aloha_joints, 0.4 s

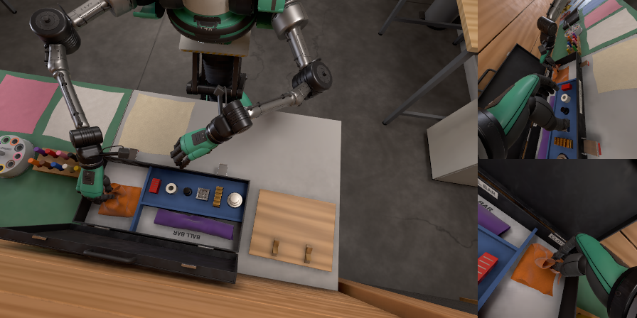R joints 99 45 -103 77 63 -48 50, 685 -256 897, 7 -1 -100, 100 -6 7, 0, tips 11 42 124, 22 51 126, 3 53 127, -12 47 122, -28 49 109. L joints 74 32 -53 92 84 -70 -21, 551 15 1004, 6 -13 -99, -34 93 -15, 70, tips 14 -5 124, 21 -89 126, 4 -89 125, -12 -90 122, -27 -89 109. Torso joints 234. Base. Camera 809 169 1687, -35 -2 -94, -10 99 1
[1.295, 0.557, -0.924, 1.600, 1.468, -1.223, -0.361, 0.73, 0.014, -0.005, 0.124, 0.021, -0.089, 0.126, 0.004, -0.089, 0.125, -0.012, -0.090, 0.122, -0.027, -0.089, 0.109, 1.733, 0.778, -1.804, 1.339, 1.098, -0.830, 0.870, 0.00, 0.011, 0.042, 0.124, 0.022, 0.051, 0.126, 0.003, 0.053, 0.127, -0.012, 0.047, 0.122, -0.028, 0.049, 0.109, 0.234, 0.000, 0.000, 0.000]

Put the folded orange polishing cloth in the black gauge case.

[1.295, 0.557, -0.924, 1.601, 1.468, -1.223, -0.360, 0.73, 0.014, -0.004, 0.124, 0.021, -0.089, 0.126, 0.004, -0.089, 0.125, -0.012, -0.090, 0.122, -0.028, -0.091, 0.109, 1.711, 0.694, -1.769, 1.180, 1.353, -0.996, 0.651, 0.00, 0.016, 0.055, 0.120, 0.020, 0.041, 0.122, 0.005, 0.045, 0.123, -0.012, 0.047, 0.122, -0.028, 0.050, 0.109, 0.234, 0.000, 0.000, 0.000]
